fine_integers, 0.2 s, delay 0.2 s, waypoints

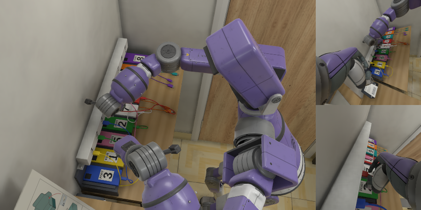R 566 -91 1004, 18 0 -98, -21 -98 -4, 1, tips 14 36 104, 18 61 107, 6 43 73, -10 40 65. L 391 234 1264, 0 0 -100, -71 70 0, 5, tips 17 -32 106, 18 -62 108, 6 -43 74, -10 -41 66. Base. Camera 256 595 2078, 10 -57 -82, -98 -17 0
56566,-9104,100398,-30914,3269,-2768,145,1406,3585,10428,1818,6120,10736,645,4341,7310,-1003,4012,6473,39076,23363,126367,12095,-28963,-2,502,1727,-3239,10589,1785,-6158,10804,626,-4324,7385,-1010,-4054,6629,0,0,0

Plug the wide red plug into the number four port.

56712,-9041,100431,-30905,3283,-2792,837,2134,2892,10758,1767,6164,10842,647,4348,7453,-1003,4032,6504,39131,23341,126327,12260,-28878,-57,507,1776,-3234,10668,1784,-6161,10800,619,-4344,7310,-1008,-4054,6638,50,-6,5
